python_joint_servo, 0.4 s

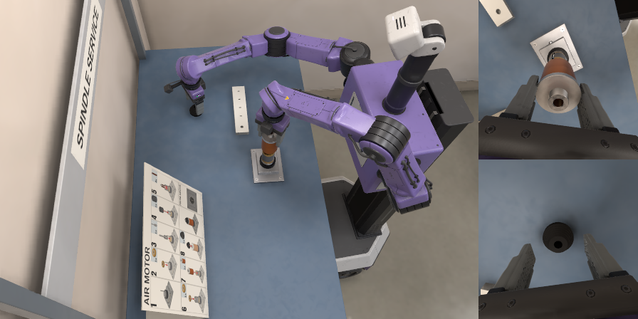R joints 75 43 112 65 -66 -117 -142, 622 -338 51, 0 0 -100, 35 -94 0, 72. L joints 156 -6 48 96 6 -76 121, 397 -50 209, -1 0 -100, -73 69 1, 56. Torso joints 722. Base. Camera 622 618 1354, -8 -46 -88, -98 18 0
right.servo_j([1.305, 0.743, 1.950, 1.133, -1.153, -2.038, -2.479])
right.gripper.move(0.072)
left.servo_j([2.717, -0.100, 0.834, 1.681, 0.097, -1.320, 2.118])
left.gripper.move(0.056)
torso.move(0.722)
base.move(0.000, 0.000, 0.000)

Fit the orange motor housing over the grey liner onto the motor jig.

right.servo_j([1.304, 0.743, 1.950, 1.133, -1.154, -2.037, -2.480])
left.servo_j([2.703, -0.110, 0.826, 1.706, 0.071, -1.266, 2.104])
left.gripper.move(0.046)
